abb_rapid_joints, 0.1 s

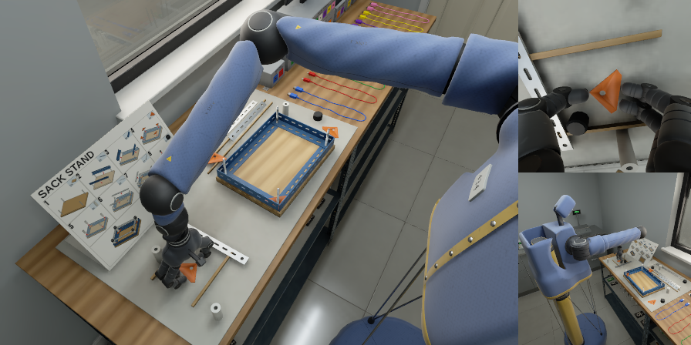R joints 89 9 -113 90 -67 -1 105, 732 90 8, 0 0 -100, 41 91 0, 48, tips 0 -36 158, 15 34 160, -15 35 160. Torso joints 805. Base. Camera 369 443 987, 24 -59 -77, -94 -35 -2
MoveAbsJ [89.0,9.1,-112.8,89.9,-67.0,-1.4,105.2], vmax, fine, tool0;
g_MoveTo 48.1;
Set_thumb [0.0,-36.1,158.4];
Set_index [15.2,34.3,159.7];
Set_middle [-15.2,34.6,159.8];
Set_torso [804.9];
Set_base [0.0,0.0,0.0];

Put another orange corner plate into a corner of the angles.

MoveAbsJ [89.0,9.0,-112.9,89.8,-67.0,-1.3,105.1], vmax, fine, tool0;
g_MoveTo 38.9;
Set_thumb [0.0,-31.1,158.5];
Set_index [15.2,29.3,159.7];
Set_middle [-15.2,29.6,159.8];
